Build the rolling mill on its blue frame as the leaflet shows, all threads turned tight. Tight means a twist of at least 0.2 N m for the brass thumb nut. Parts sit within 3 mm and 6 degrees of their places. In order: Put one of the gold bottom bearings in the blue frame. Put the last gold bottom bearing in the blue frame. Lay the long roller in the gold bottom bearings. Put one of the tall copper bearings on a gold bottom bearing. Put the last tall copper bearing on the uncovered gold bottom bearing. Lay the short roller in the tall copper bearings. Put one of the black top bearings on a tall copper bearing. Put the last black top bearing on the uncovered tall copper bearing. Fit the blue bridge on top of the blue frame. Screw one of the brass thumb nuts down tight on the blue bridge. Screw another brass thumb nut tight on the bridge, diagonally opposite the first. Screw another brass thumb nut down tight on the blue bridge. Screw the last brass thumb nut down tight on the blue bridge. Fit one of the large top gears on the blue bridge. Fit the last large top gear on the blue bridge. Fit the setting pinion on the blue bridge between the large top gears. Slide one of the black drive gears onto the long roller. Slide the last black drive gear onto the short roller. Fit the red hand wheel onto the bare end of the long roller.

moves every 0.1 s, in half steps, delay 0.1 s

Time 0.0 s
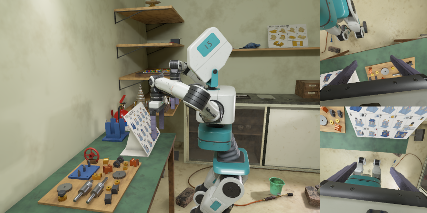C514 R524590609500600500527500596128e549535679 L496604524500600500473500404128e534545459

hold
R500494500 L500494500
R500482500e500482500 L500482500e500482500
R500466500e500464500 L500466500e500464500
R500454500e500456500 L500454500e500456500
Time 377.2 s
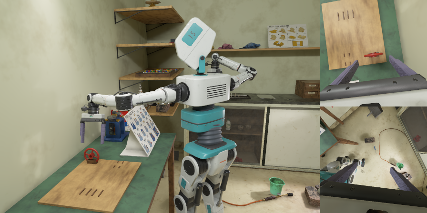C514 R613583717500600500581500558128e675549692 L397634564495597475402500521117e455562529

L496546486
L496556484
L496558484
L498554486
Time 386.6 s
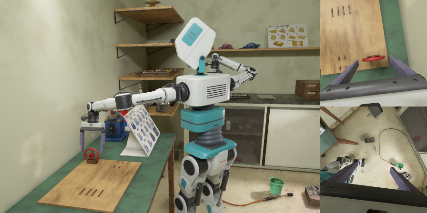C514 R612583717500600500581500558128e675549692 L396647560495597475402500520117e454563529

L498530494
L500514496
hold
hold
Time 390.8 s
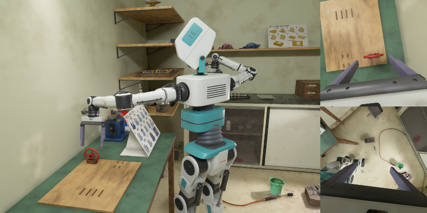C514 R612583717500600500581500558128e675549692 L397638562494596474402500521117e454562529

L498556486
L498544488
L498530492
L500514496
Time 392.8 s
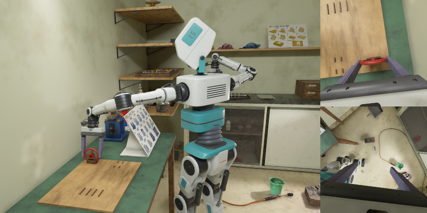C514 R612583717500600500581500558128e675549692 L396652559495597474402500520106e454563530

hold
hold
L500490502
L502470508
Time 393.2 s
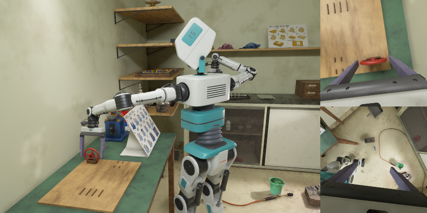C514 R612583717500600500581500558128e675549692 L396651559495597474402500520117e454563530

L504448514
L504428520
L504430518
L502446514
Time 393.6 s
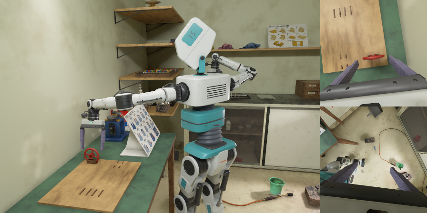C514 R613583717500600500581500558128e675549692 L397637563494597475402499520117e455562529

L502466508
L502482504
L500492502
hold
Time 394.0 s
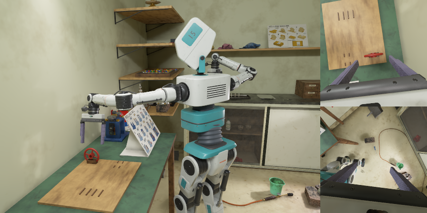C514 R612583717500600500581500558128e675549692 L397632564494597475402500520117e454562529

hold
hold
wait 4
L500514496
L500532492500502498500
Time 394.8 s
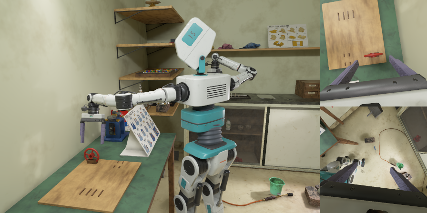C514 R613583717500600500581500558128e675549692 L397633564495597474402500520117e454562529

L498546488
L496556486
L498560484
L498556486
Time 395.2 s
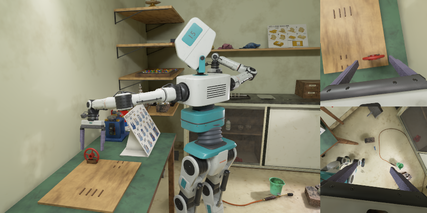C514 R612583717500600500581500558128e675549692 L397645560495597474402501521117e454562529

L498544490
L498530492
L500516494
hold
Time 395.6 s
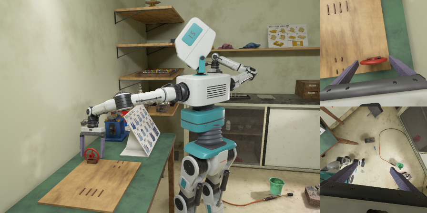C514 R612583717500600500581500558128e675549692 L396653558495597474402501521117e454563530

hold
L498498500500500500460
L498498500500500500460
L500500502500500500460
hold
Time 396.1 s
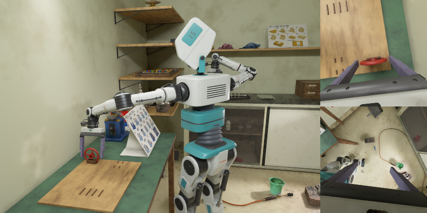C514 R612583717500600500581500558128e675549692 L396652558495597474402501521117e454563530

hold
L500500500500500500460
L500500500500500500490
L500500500500500500490
L500500500500500500490
hold
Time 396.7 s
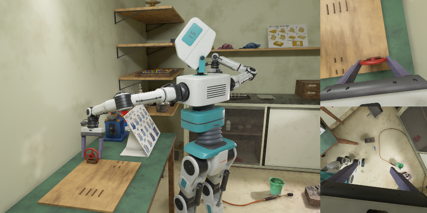C514 R612583717500600500581500558128e675549692 L396652559495597474402501521096e453563530

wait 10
L502500500
Le502496496
Le502494498
Le502494498
Le502496498
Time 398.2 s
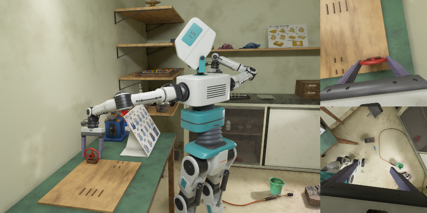C514 R612583717500600500581500558128e675549692 L396652559495597475402500521096e454563530

Le502496498
Le502496498
Le502496498
L502502498e502498498
Le502496498
Le502496498
Le502496498
Le502496498
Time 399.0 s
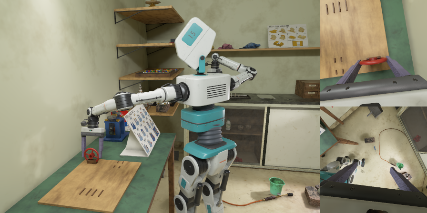C514 R612583717500600500581500558128e675549692 L396652559495597475402500521096e454562530

L502488498e504496496
L502466498e506490490
L498436500e498406514
L498408500e502378520
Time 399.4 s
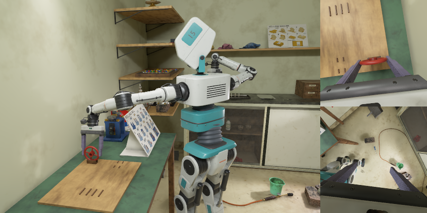C514 R612583717500600500581500558128e675549692 L397648558496597476402501520096e455560528

L496372502e506362524
L490328520
L488298540
L492296554498512502500
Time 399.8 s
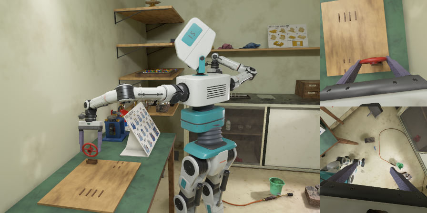C514 R612583717500600500581500558128e675549692 L397631552496597475401501516096e458545528

L498322546
L502376514
L498418496
L498436498
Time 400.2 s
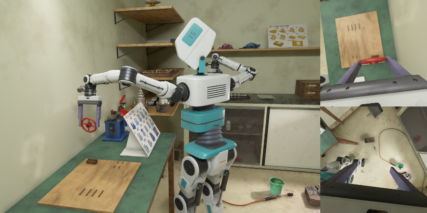C514 R612583717500600500581500558128e675549692 L396600558495597475402500521096e461529532

L500462500
L500484500
hold
hold
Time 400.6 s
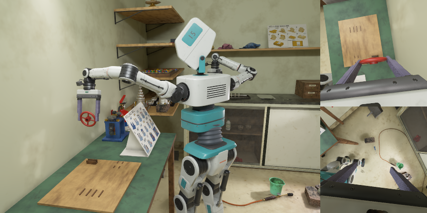C514 R612583717500600500581500558128e675549692 L396595558495597475402500521096e462528533

hold
B500500496
B500500486
B500500472
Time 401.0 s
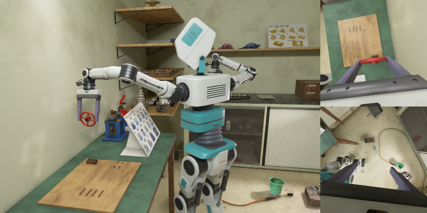C514 R614583716500600500582500557128e677549691 L396596561495597475403500523096e460528535

L502496504 B500500459
R504502500 B500500448
L500496504 B500500439
B500500432
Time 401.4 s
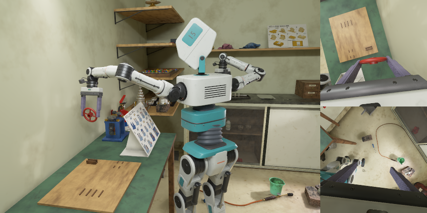C514 R633583708500600500590500543128e690550674 L392595590491597476407500537096e452528553

B500500429
B500500428
B500500430
B500500434
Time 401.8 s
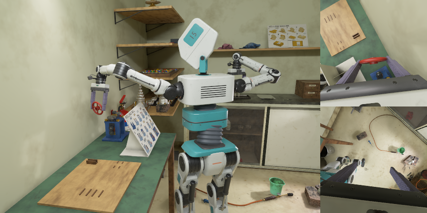C514 R655583693500600500597500523128e704550647 L395595630486597478418501557096e445527582

B500500441
B500500451
B500500462
L499500498 B500500475
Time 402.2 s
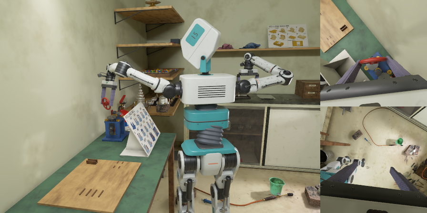C514 R669583679500600500600500507128e710550626 L402595658482597481428500569096e444527602

R498498501 B500500489
L498498497
hold
hold
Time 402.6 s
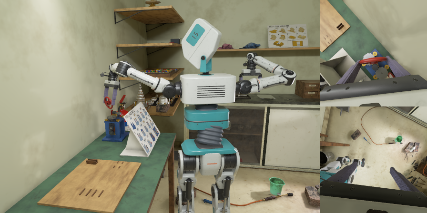C514 R671583678500600500600500505128e710549623 L403595661482597481429500570096e444528604

hold
L500486500
L500476500
L502482499
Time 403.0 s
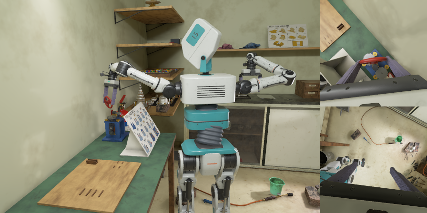C514 R671583678500600500600500505128e710549623 L403594661482597482429500570096e444527604

L502492499
hold
L500498500
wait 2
L502500499500502500500
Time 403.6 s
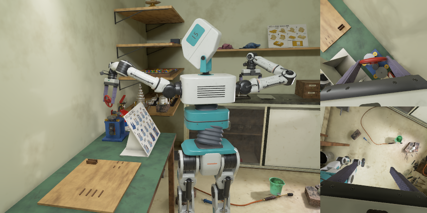C514 R671583678500600500600500505128e710549623 L403592661482597482429500570096e445526604

L502500499500506500500
L502500499500508500500
L502502496500512500500
L504504495500514500500
